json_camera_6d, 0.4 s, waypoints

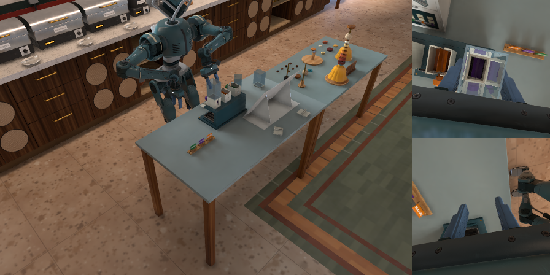R -186 -211 2046, 3 76 65, -70 -45 56, 48. L 50 -331 2005, 31 88 36, -72 47 -52, 58. Base. Camera 1362, -2 -75 -66
{"right": {"position": [-0.186, -0.211, 2.046], "rotation": [-0.716, 0.472, -0.515, -0.698, -0.450, 0.558], "gripper": 0.048}, "left": {"position": [0.050, -0.331, 2.005], "rotation": [0.624, 0.096, -0.776, -0.715, 0.470, -0.517], "gripper": 0.058}, "base": [0.000, 0.000, 0.000]}

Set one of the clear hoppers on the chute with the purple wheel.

{"right": {"position": [-0.186, -0.211, 2.046], "rotation": [-0.712, 0.476, -0.516, -0.702, -0.448, 0.554], "gripper": 0.048}, "left": {"position": [0.050, -0.331, 2.006], "rotation": [0.634, 0.096, -0.767, -0.707, 0.474, -0.525], "gripper": 0.077}, "base": [0.000, 0.000, 0.000]}
